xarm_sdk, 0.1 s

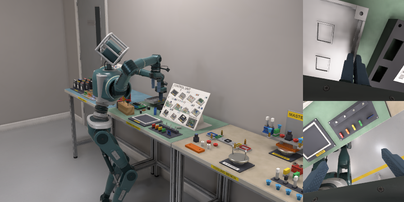R 301 -287 329, 0 0 -100, 0 -100 0, 110. L 554 302 63, 0 0 -100, 38 -92 0, 4. Base. Camera -421 -2356 880, 30 91 -28, 95 -32 0
right.set_servo_cartesian([301.1, -287.5, 329.1, -180.0, 0.0, 0.0])
right.set_gripper_position(850)
left.set_servo_cartesian([554.4, 302.2, 63.1, 179.8, 0.0, 22.4])
left.set_gripper_position(28)
base.move(0.0, 0.0, 0.0)

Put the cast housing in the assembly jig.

right.set_servo_cartesian([300.8, -287.7, 329.0, -180.0, 0.0, 0.0])
left.set_servo_cartesian([515.6, 261.3, 89.1, 180.5, 0.1, 9.4])
left.set_gripper_position(0)
base.move(-0.1, 0.1, 0.0)
